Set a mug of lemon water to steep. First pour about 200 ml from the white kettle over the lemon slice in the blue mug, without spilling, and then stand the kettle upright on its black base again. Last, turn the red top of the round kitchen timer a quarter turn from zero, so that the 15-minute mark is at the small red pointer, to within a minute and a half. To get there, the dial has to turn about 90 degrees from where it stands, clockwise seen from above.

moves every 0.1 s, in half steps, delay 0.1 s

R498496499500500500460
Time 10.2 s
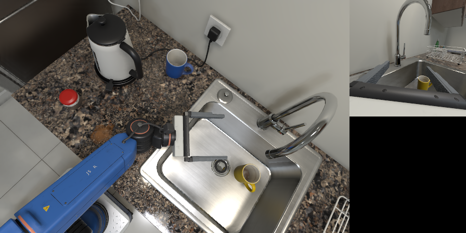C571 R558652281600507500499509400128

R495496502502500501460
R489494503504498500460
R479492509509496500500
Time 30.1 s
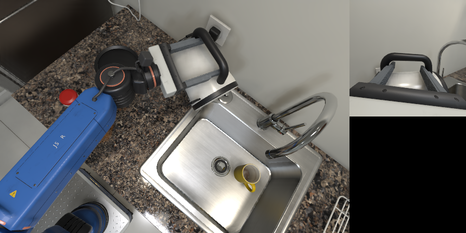C571 R541608331593499537537517409089

hold
hold
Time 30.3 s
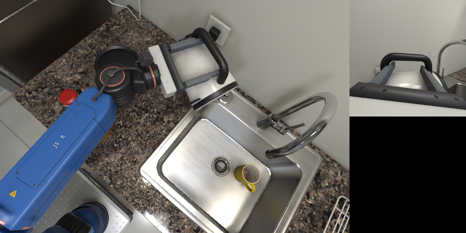C571 R541608331593499537537517409089

R498496495502500501500
R500500491507500504500
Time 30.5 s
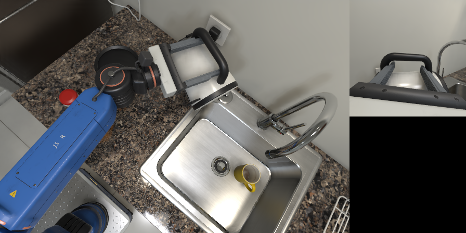C571 R541608331593499537537517409089

R504508484515500506500
R509516480520500509500
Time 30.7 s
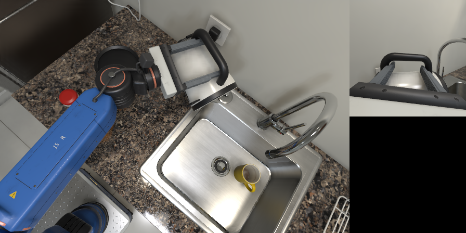C571 R541608330593500537536520409089

R511524472525500512500
R511524467528502516500
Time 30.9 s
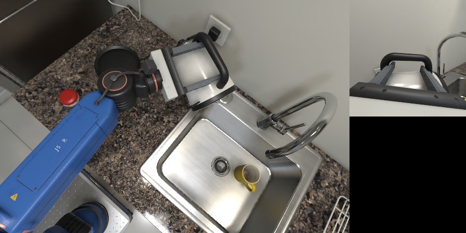C571 R543611328593501538536529411089

R504522468530500517500
R494516474530500517500
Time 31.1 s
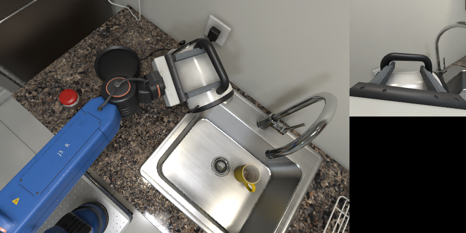C571 R544614325593502538534540415089

R473508478530498517500
R456504484530496517500
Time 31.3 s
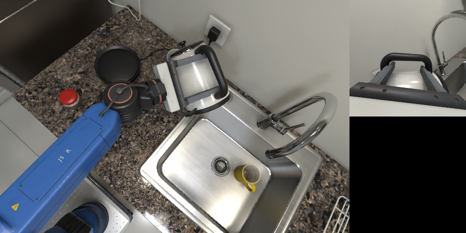C571 R544617322592504539531552420089

R440496489530492517500
R430494493530492517500
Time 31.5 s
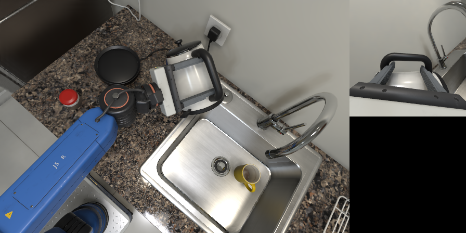C571 R540618321591506541528562427089

R424492496529490518500
R424494501529490518500
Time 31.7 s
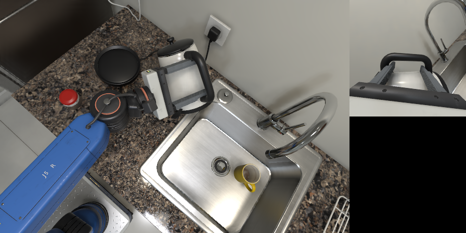C571 R534618320589508544526572435089

R425496503529490518500
R423500510529490518500
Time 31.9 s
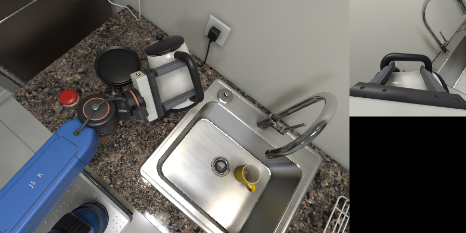C571 R526619320587509548523580444089

R423500514529488521500
R424504524529486521500
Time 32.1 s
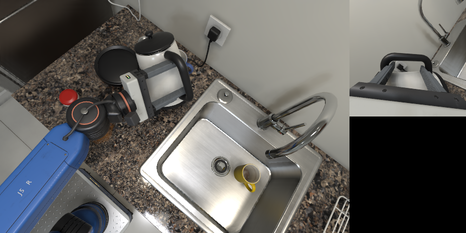C571 R519619320584510553519586453089

R428506535528486523500
R426512546527488522500
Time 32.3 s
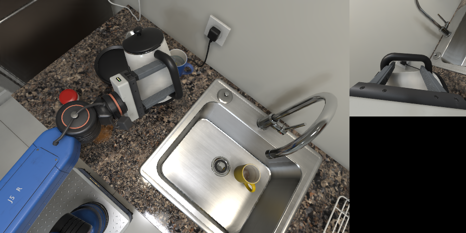C571 R511620322581512558514592463089

R427514556527488522500
R427522564526486524500
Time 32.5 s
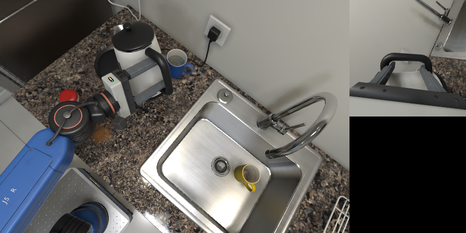C571 R504622327577513562507596472089

R428530572522486522500
R429536573518486517500
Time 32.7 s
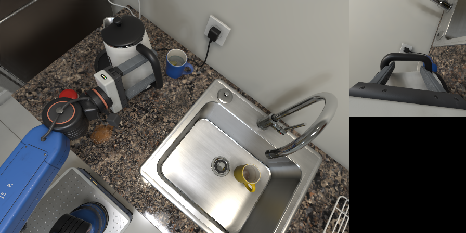C571 R497625333573513567501598480089

R438538569513488514500
R449534558510488510500
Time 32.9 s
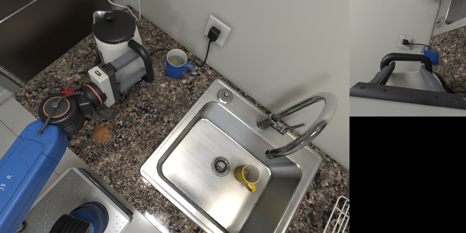C571 R490629340569513571495599486089

R462524543
R474516526504494505500
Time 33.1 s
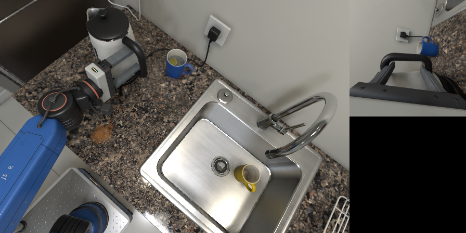C571 R485633346566513574492599489089

R486504513
hold
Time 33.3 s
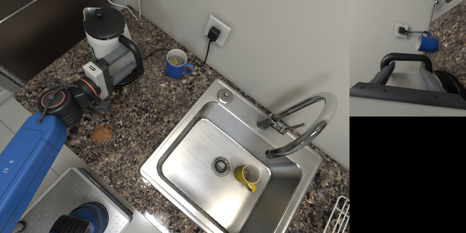C571 R482636350565513575492599489089

hold
hold
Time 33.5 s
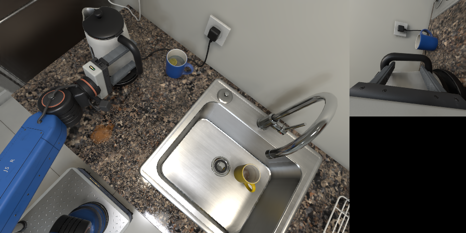C571 R482637350564514575492599489089

hold
hold
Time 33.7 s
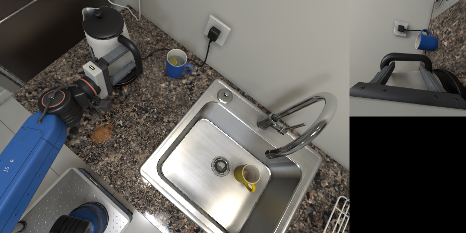C571 R482637350564514575492599489089

hold
hold
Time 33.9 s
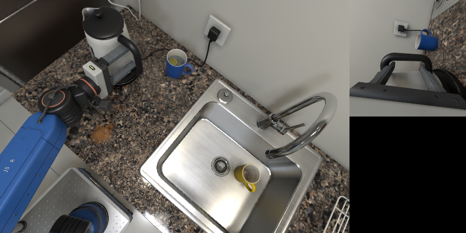C571 R482637350564514575492599489089

hold
hold
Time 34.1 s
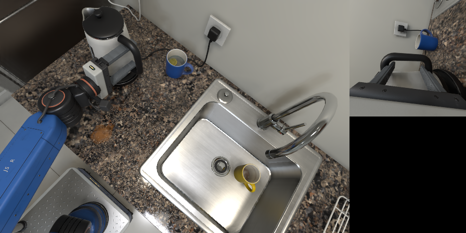C571 R482637350564514575492599489089

hold
hold
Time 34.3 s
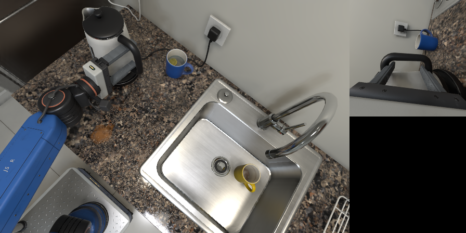C571 R482637350564514575492599489089

hold
hold
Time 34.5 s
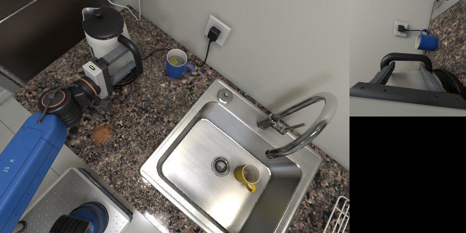C571 R482637350564514575492599489089

hold
hold
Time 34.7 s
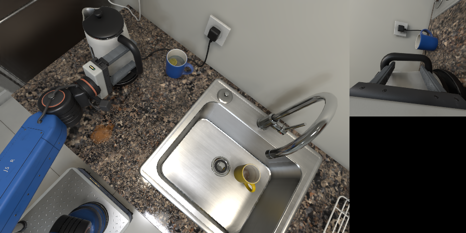C571 R482637350564514575492599489089

hold
hold
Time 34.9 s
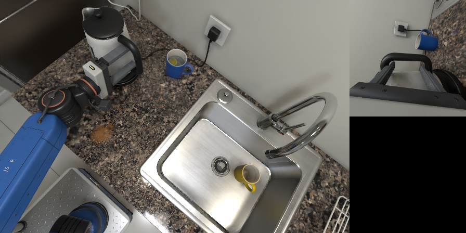C571 R482637350564514575492599489089

hold
hold
